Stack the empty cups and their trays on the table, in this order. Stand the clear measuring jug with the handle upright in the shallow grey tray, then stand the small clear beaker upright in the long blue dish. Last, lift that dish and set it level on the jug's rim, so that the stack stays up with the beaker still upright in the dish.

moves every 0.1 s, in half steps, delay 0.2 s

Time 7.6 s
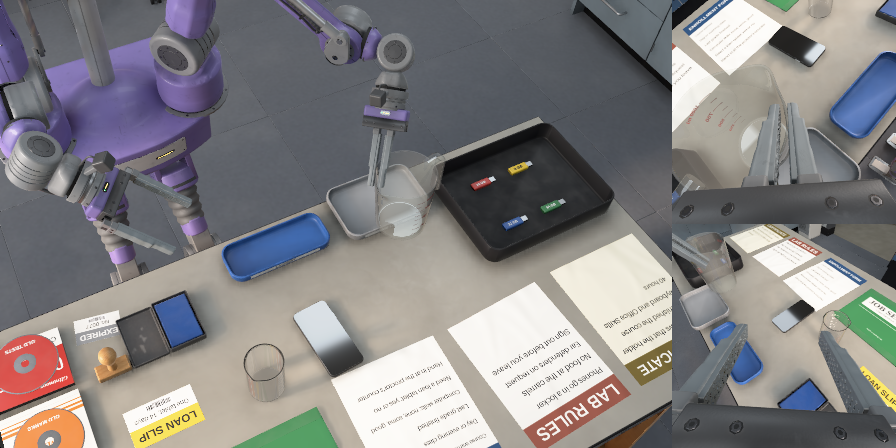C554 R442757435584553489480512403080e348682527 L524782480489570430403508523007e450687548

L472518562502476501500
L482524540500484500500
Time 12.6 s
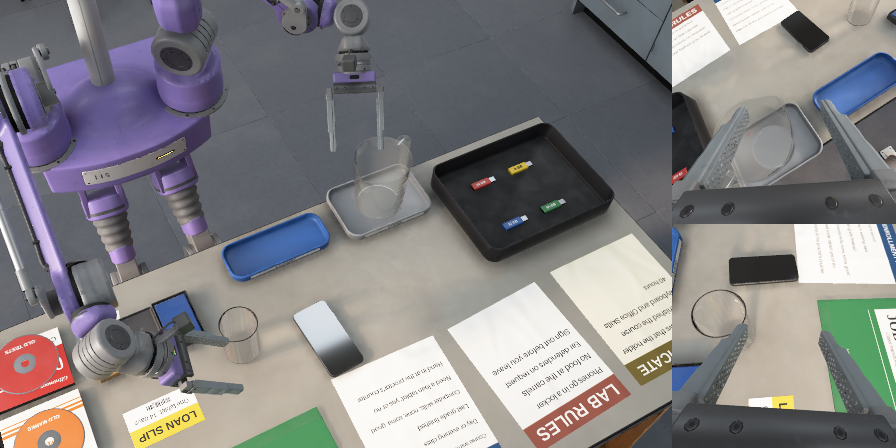C554 R463797392567571524533500406080e379715464 L517778497505571429400508500080e427683555

R486500518
R476500534
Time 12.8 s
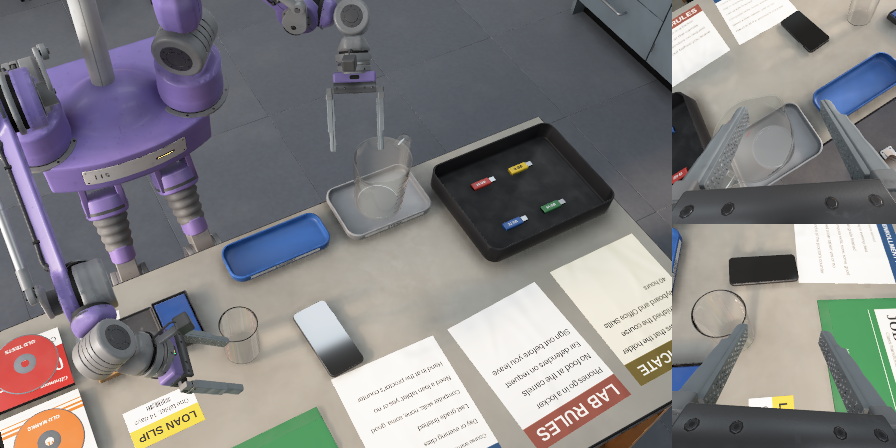C554 R463797392567571524533500406080e379715464 L517778497505571429400508500080e427683555

R466500549
R459500561
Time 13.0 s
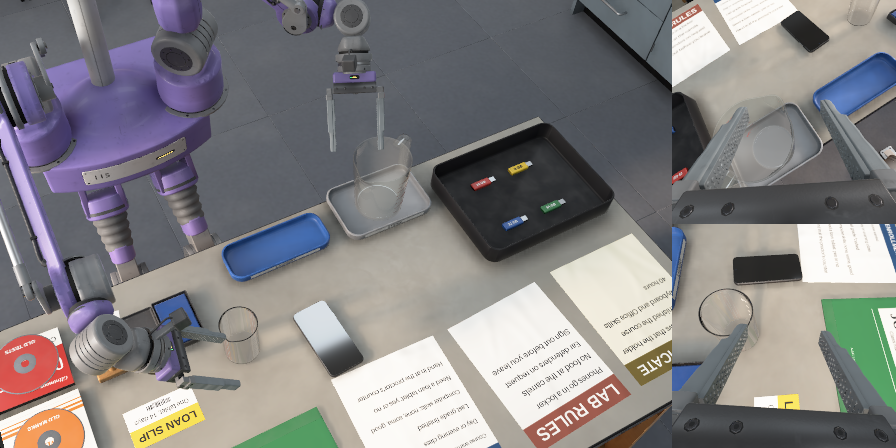C554 R461797395567571524533500406080e378713465 L517778497505571429400508500080e427683555

R461504567
R484518558
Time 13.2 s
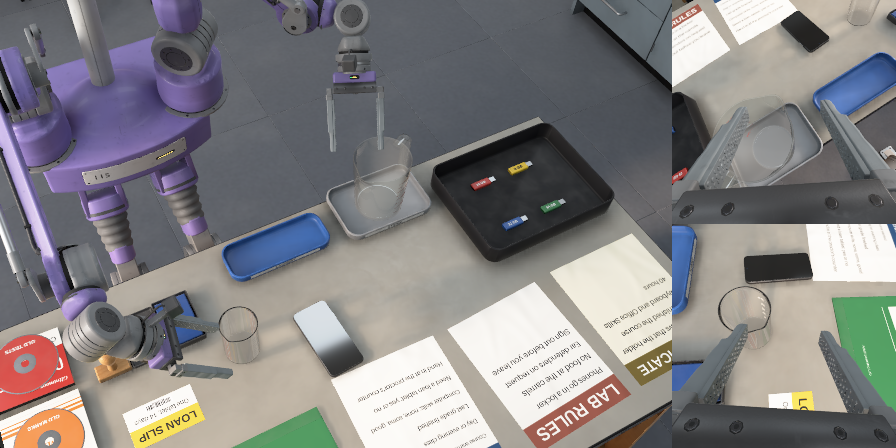C554 R457797401567571524533500406080e376709468 L517778497505571429400508500080e427683555

R511534545499498502500
R532546529
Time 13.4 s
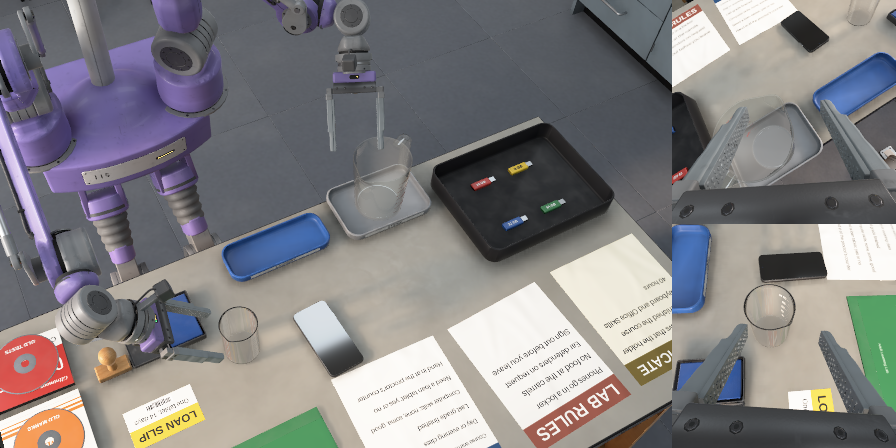C554 R453797408567570523533500406080e374704473 L517778497505571429400508500080e427683555

R541548520
R545548517
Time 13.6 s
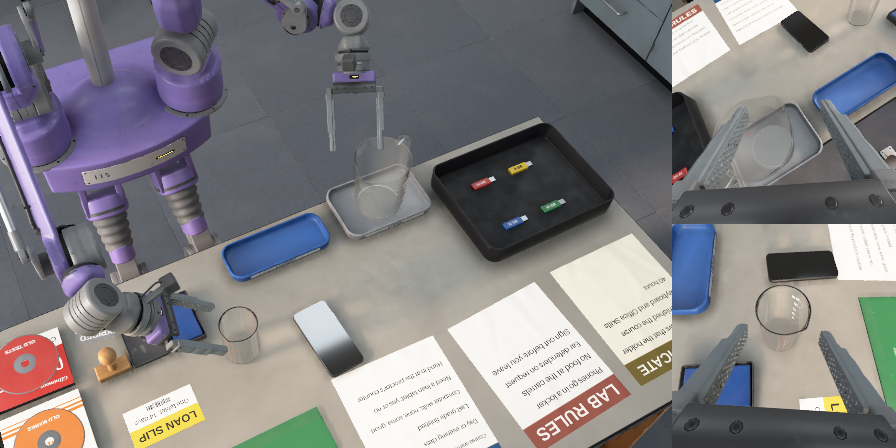C554 R455802412566571523534500406080e374703474 L517778497505571429400508500080e427683555

R542544514
R534536511
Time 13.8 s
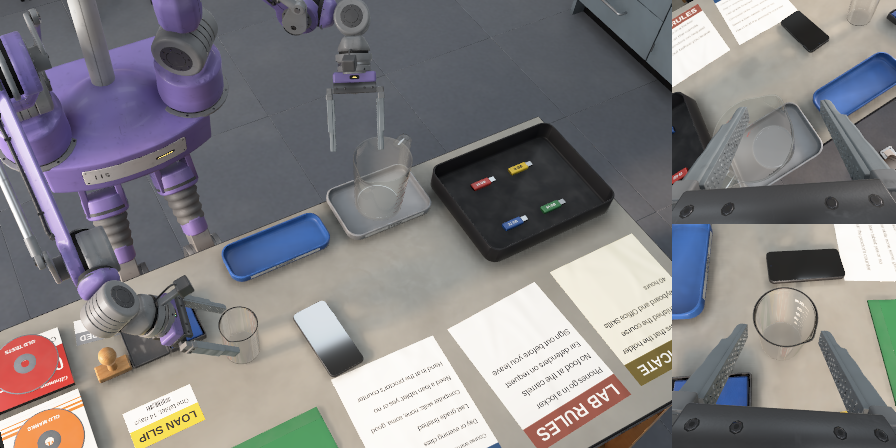C554 R460807414566571524534500406080e377706473 L517778497505571429400508500080e427683555

R526528510
R517518507
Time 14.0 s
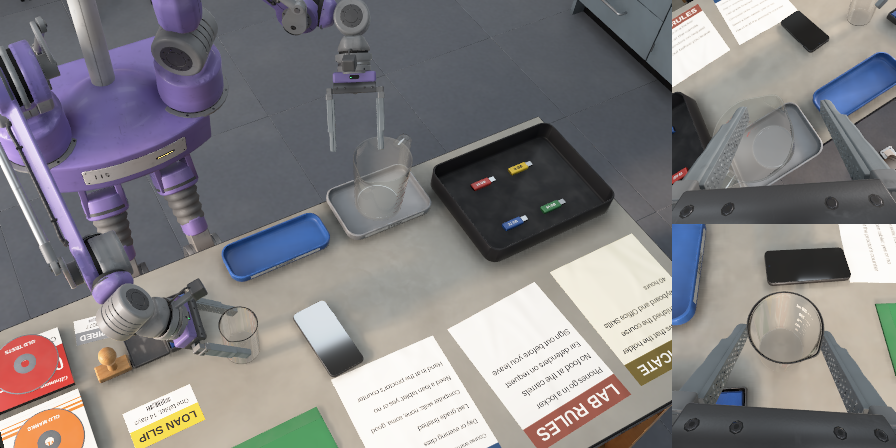C554 R465812416566571524534500406080e380708471 L517778497505571429400508500080e427683555

R507508503
R504504501
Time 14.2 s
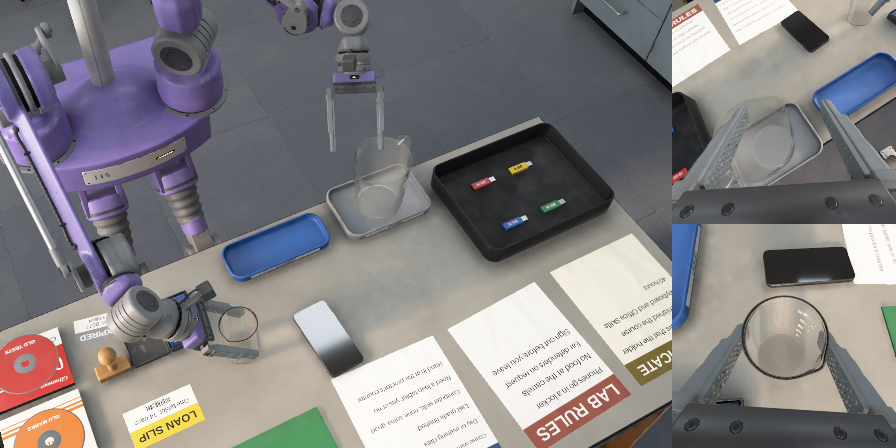C554 R467814417566571524534500406080e382710470 L517778497505571429400508500080e427683555

hold
R500500500500500500493
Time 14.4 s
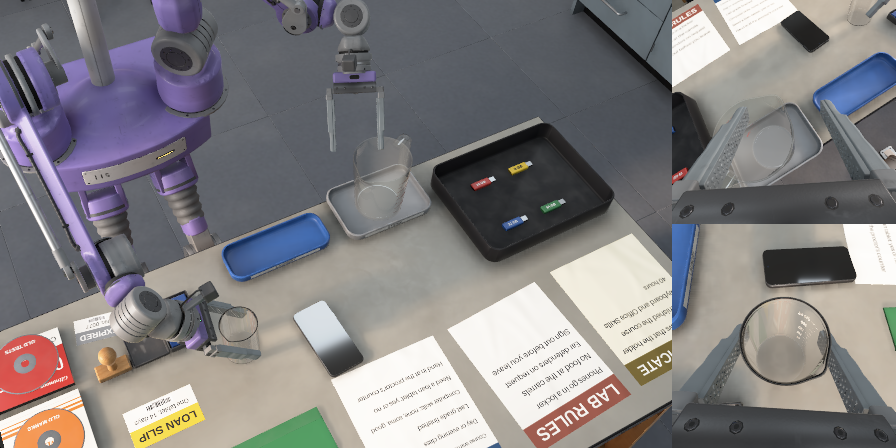C554 R468815417566571524534500406080e382711470 L517778497505571429400508500080e427683555

hold
hold
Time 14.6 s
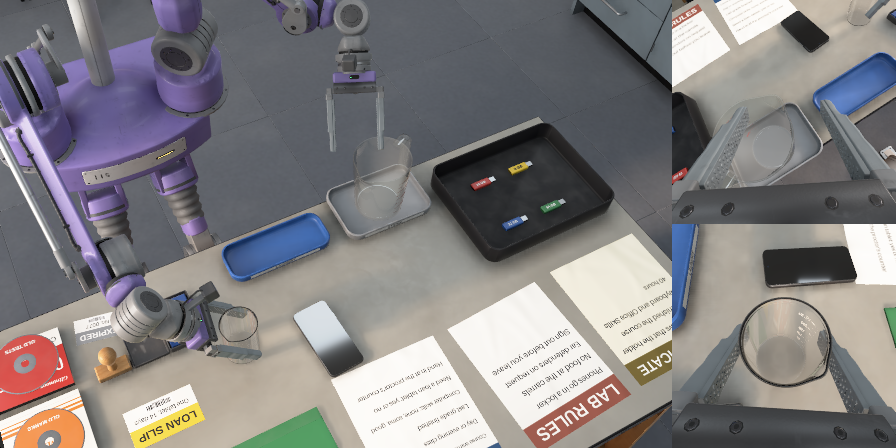C554 R468815417566571524534500406080e383711470 L517778497505571429400508500080e427683555

R500500500500500500493
hold
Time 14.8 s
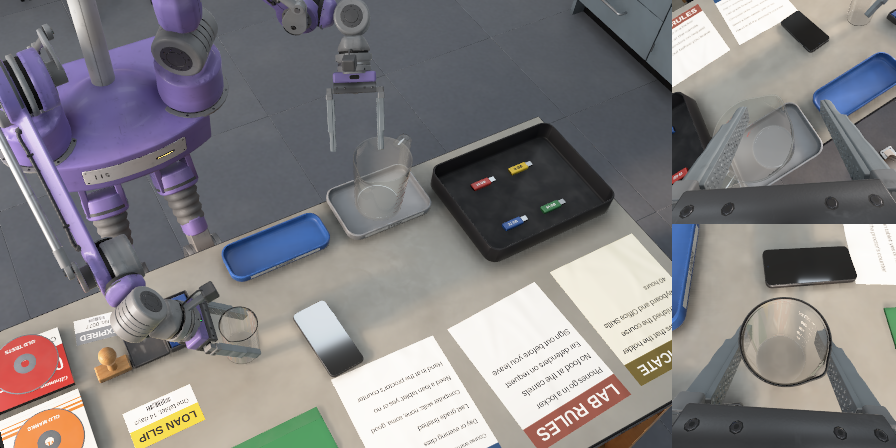C554 R468815417566571524534500406073e383711470 L517778497505571429400508500080e427683555

R500500500500500500493
hold
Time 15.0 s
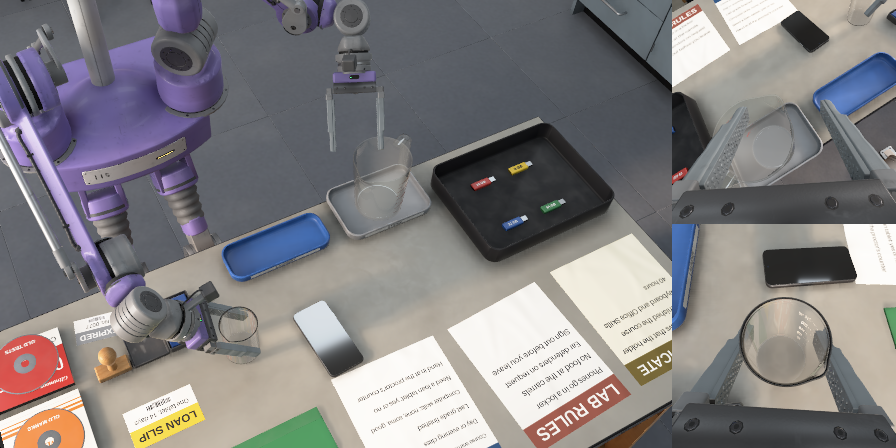C554 R468815417566571524534500406069e383711470 L517778497505571429400508500080e427683555

hold
R500500500500500500504
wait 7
R500486500
R501472503
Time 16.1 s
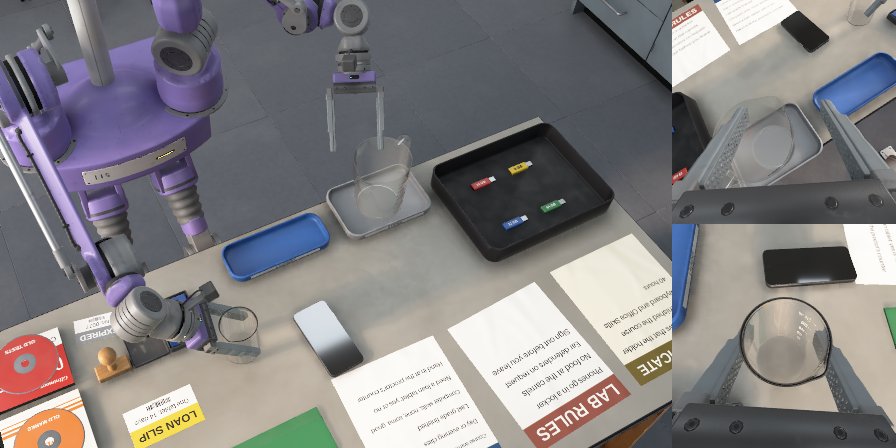C554 R468815417566571524534500406069e383711470 L517778497505571429400508500080e427683555

R503454514
R506442528
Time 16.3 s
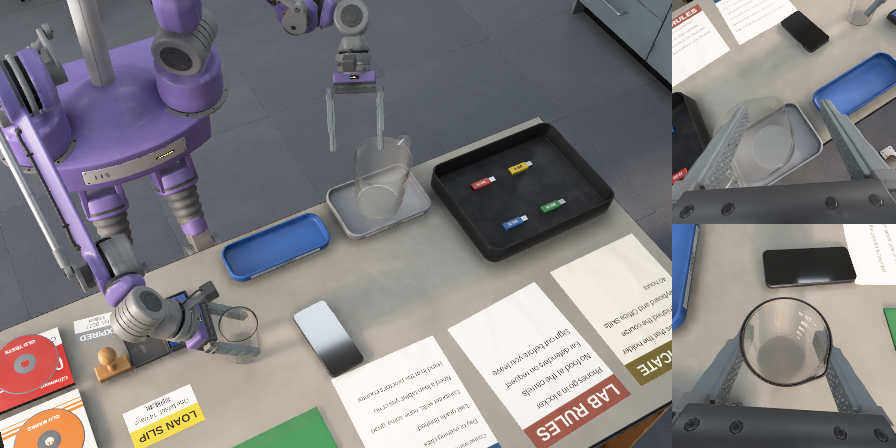C554 R468814417566571524534500406069e382711470 L517778497505571429400508500080e427683555

R512446556
R518458580
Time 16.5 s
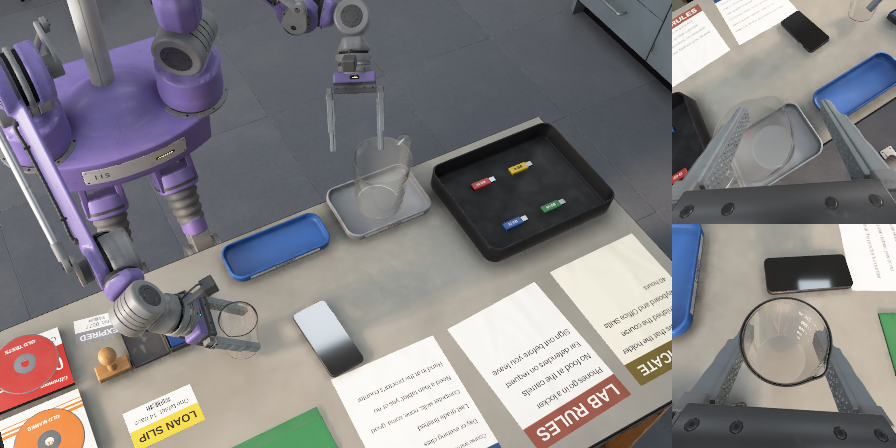C554 R468810418566571524534500406069e381708473 L517778497505571429400508500080e427683555

R523474597
R523486601
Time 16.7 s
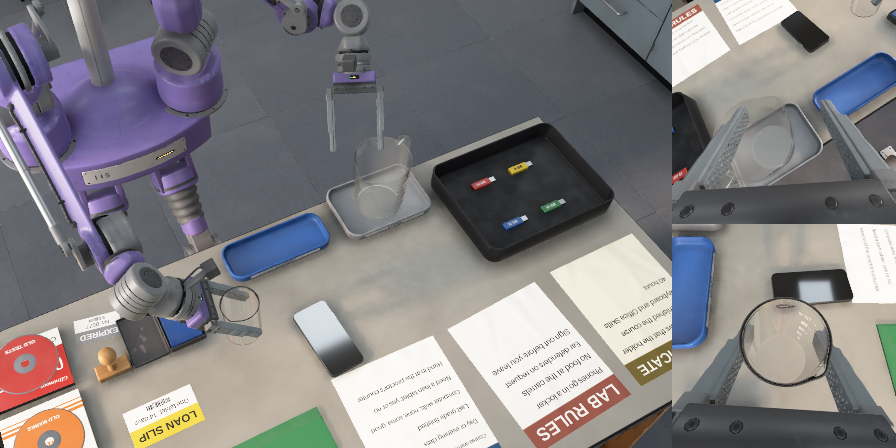C554 R469803423566571524534500406069e380703477 L517778497505571429400508500080e427683555

R525494602
R525496602
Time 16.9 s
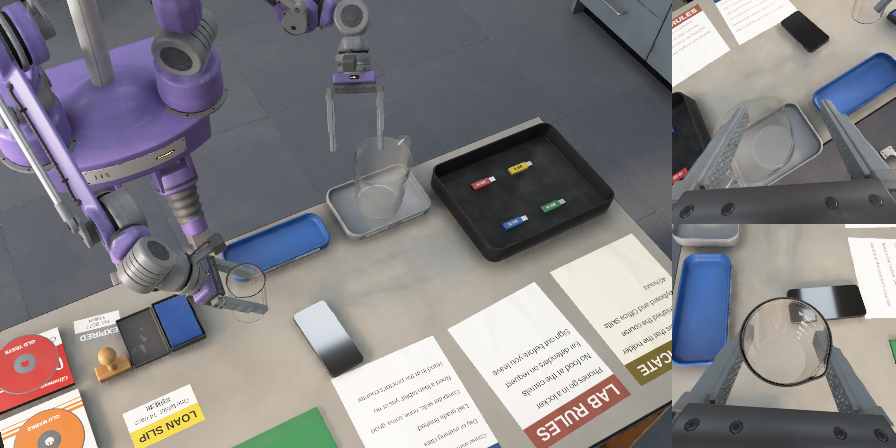C554 R472800434566571523534500406069e378699483 L517778497505571429400508500080e427683555

R523500601
R522504599
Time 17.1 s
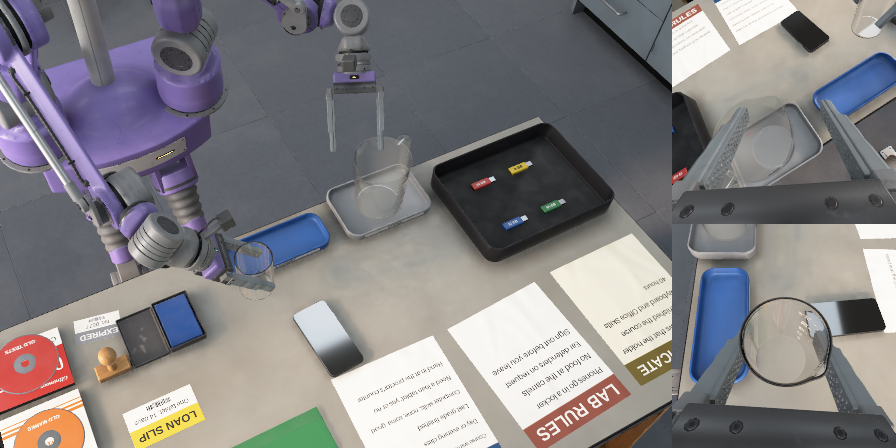C554 R475800445566571523534500406069e378696488 L517778497505571429400508500080e427683555

R520510587
R517516571
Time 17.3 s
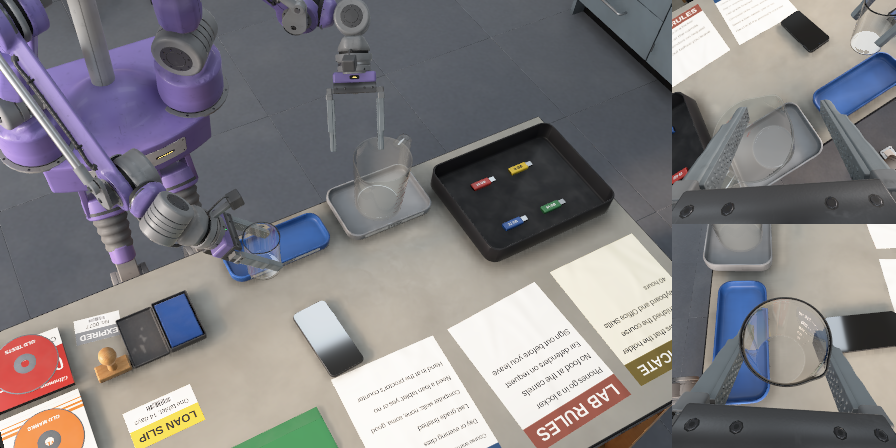C554 R478800456566571523534500406069e377694493 L517778497505571429400508500080e427683555

R512522547
R507524526
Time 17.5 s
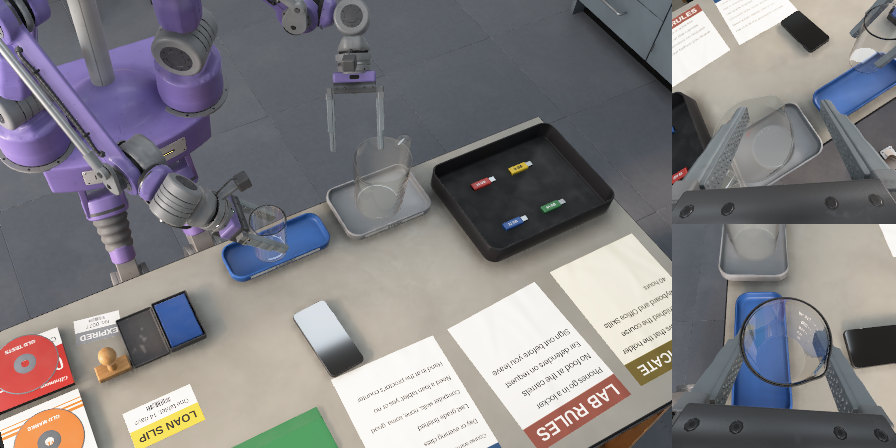C554 R480801466566571523534500406069e377692496 L517778497505571429400508500080e427683555

R503516510
hold
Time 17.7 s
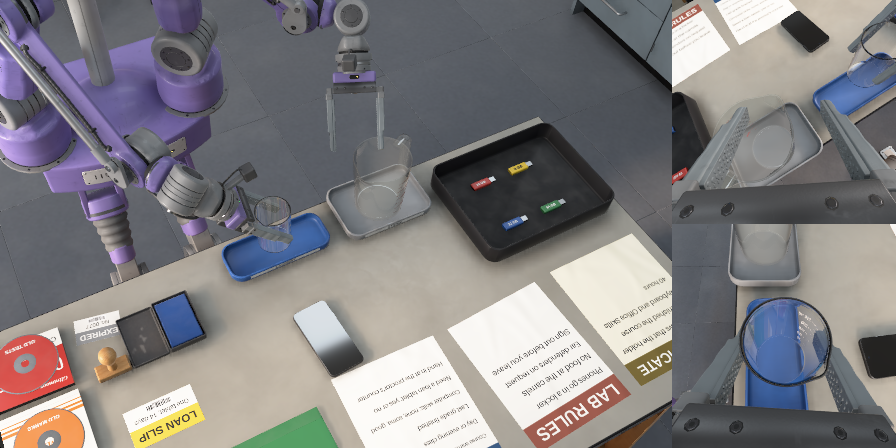C554 R482803471566571523534500406069e379693496 L517778497505571429400508500080e427683555

hold
hold
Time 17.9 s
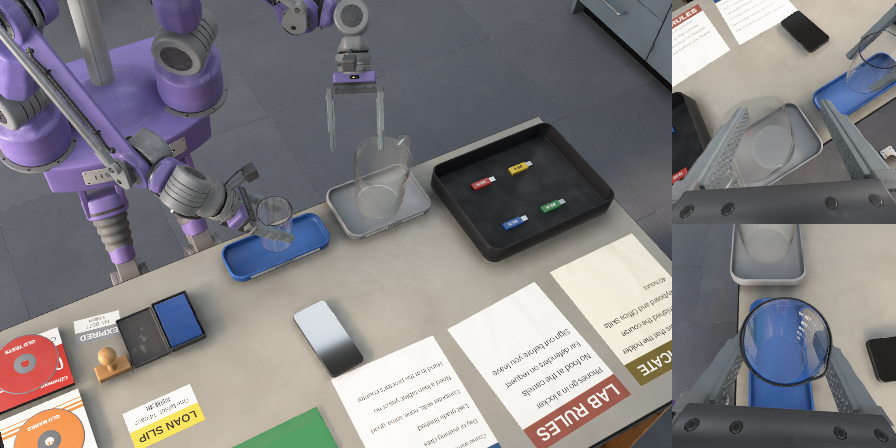C554 R482805473566571524534500406069e380693496 L517778497505571429400508500080e427683555

R500506500
R499514502
R499524502
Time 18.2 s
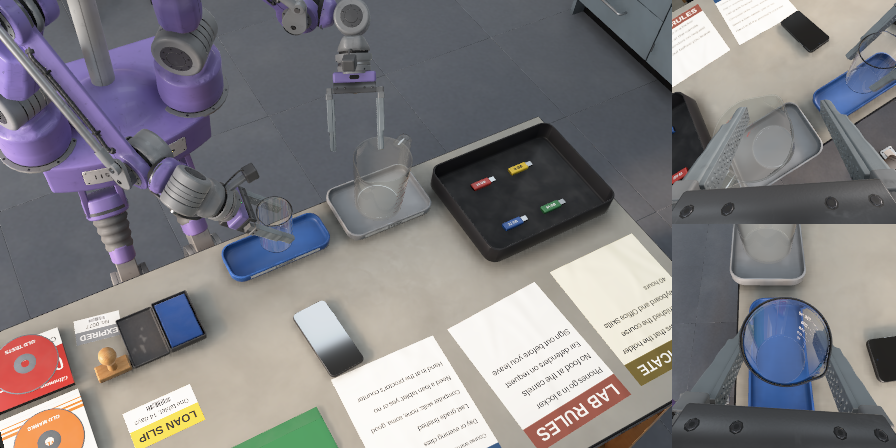C554 R482805472566571524534500406069e380694496 L517778497505571429400508500080e427683555

R497530501
R498530499
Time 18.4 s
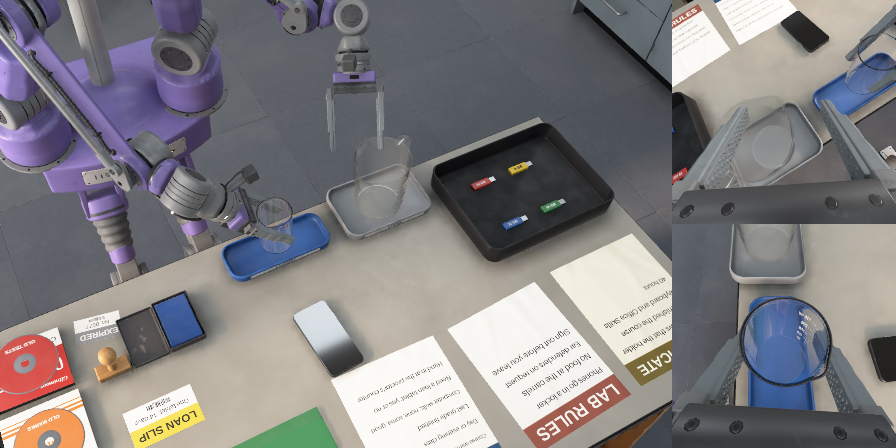C554 R482807473566571524534500406069e381694495 L517778497505571429400508500080e427683555

R500526500
R500518500
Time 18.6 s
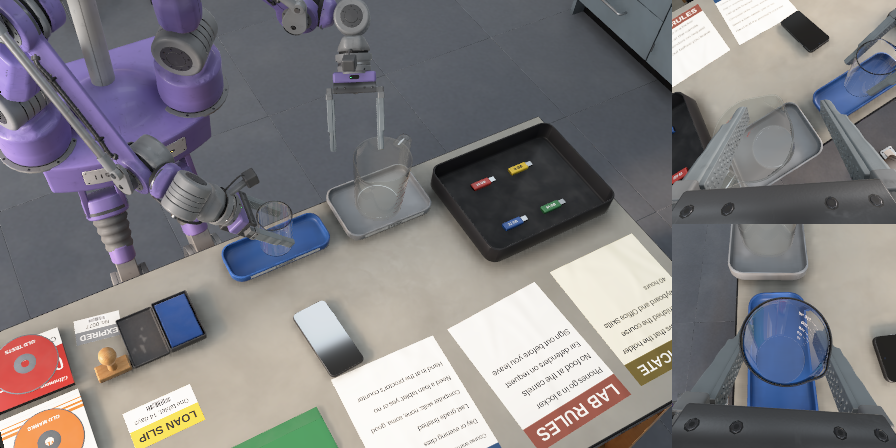C554 R482810473566571524534500406069e383696494 L517778497505571429400508500080e427683555

R500510500
hold
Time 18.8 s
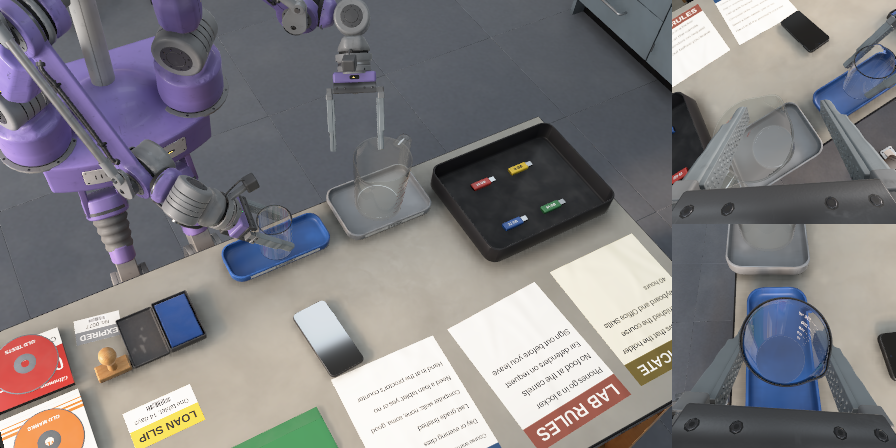C554 R482813473566571524534500406069e385697492 L517778497505571429400508500080e427683555

hold
R500500500500500500511
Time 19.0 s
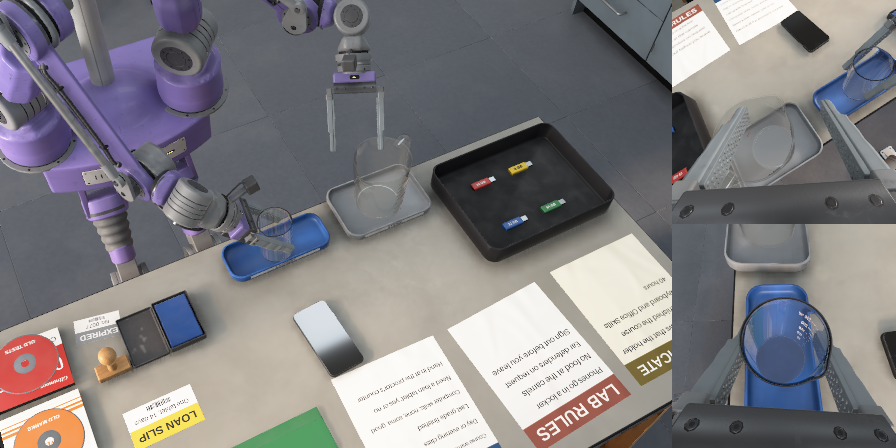C554 R482814473566571524534500406069e386698492 L517778497505571429400508500080e427683555

hold
hold
hold
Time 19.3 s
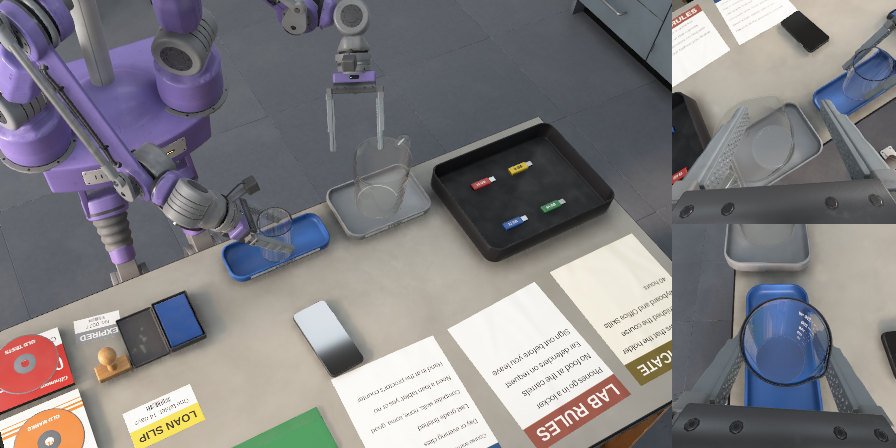C554 R482814473566571524534500406069e386698492 L517778497505571429400508500080e427683555

hold
hold
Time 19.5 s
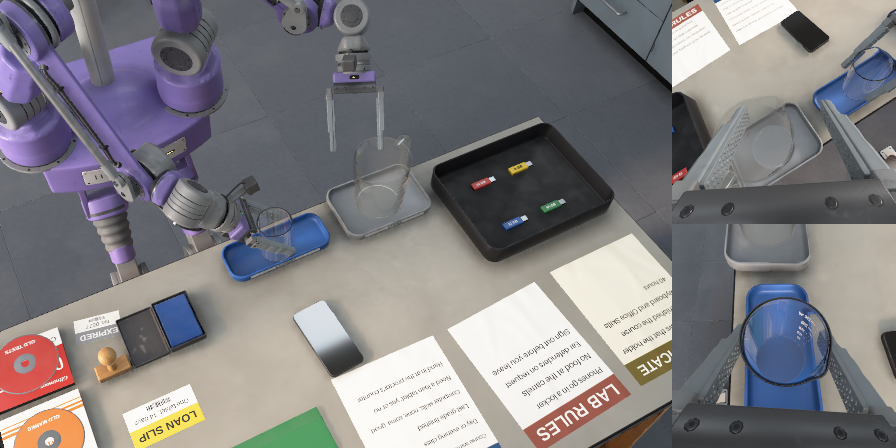C554 R482814473566571524534500406080e386698492 L517778497505571429400508500080e427683555

R494494498 L502496507500498500500
R487488495 L504492517500494500500
R477476493 L505486532500492500500
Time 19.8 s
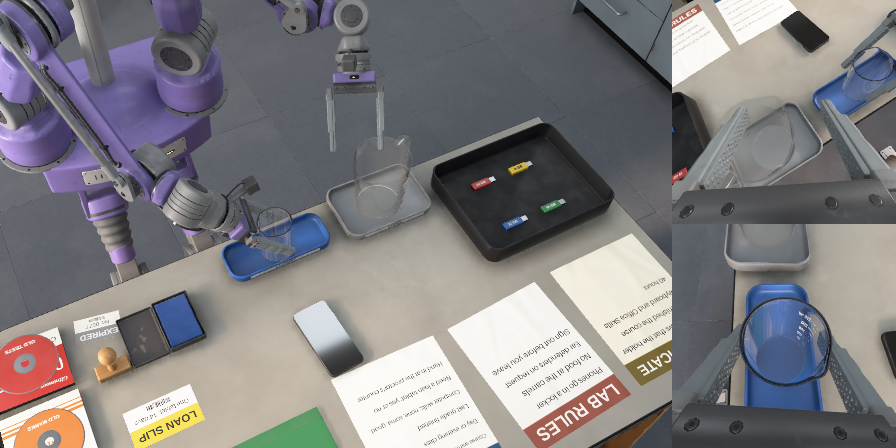C554 R482814473566571524534500406080e386698492 L517778497505571429400508500080e427683555

R468466490 L506482545500488500500
R457454483 L508474563500484500500
